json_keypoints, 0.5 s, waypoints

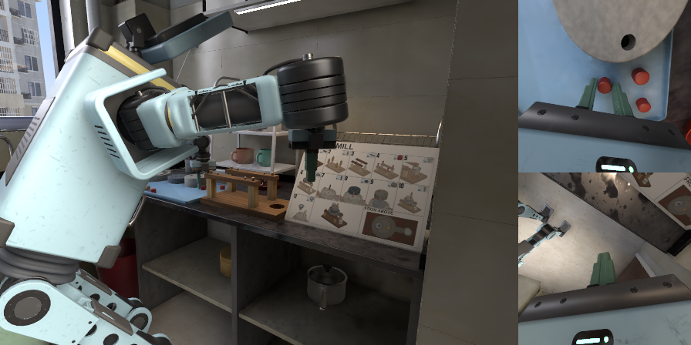R 433 -354 201, 1 -1 -100, 85 -52 1, 0. L 518 376 22, -1 0 -100, 97 -26 -1, 28. Base. Camera -155 -873 363, 62 76 -19, 78 -63 1
{"right": {"points": [431.5, -353.0, 320.7, 424.4, -348.5, 200.6, 441.4, -359.0, 200.9]}, "left": {"points": [519.4, 376.1, 142.0, 541.6, 369.4, 21.8, 495.1, 381.7, 22.2]}, "base": [0.0, 0.0, 0.000]}

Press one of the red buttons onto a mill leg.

{"right": {"points": [431.4, -353.0, 320.6, 424.3, -348.4, 200.5, 441.4, -359.0, 200.7]}, "left": {"points": [519.4, 376.1, 150.5, 528.1, 373.1, 30.4, 508.7, 378.2, 30.5]}, "base": [0.0, 0.1, 0.000]}
